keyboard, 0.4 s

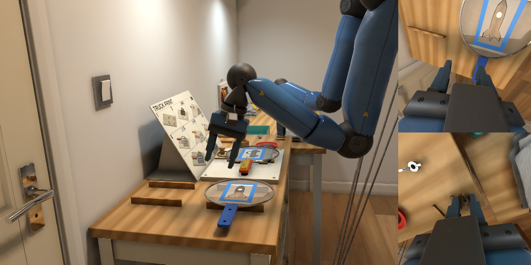R 373 421 1687, 0 100 0, 56 0 83, 23. L 37 292 912, -29 96 3, 92 29 -28, 54. Base. Camera 443, -1 23 97, 100 6 0

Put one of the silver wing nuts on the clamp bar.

R> f1 x23
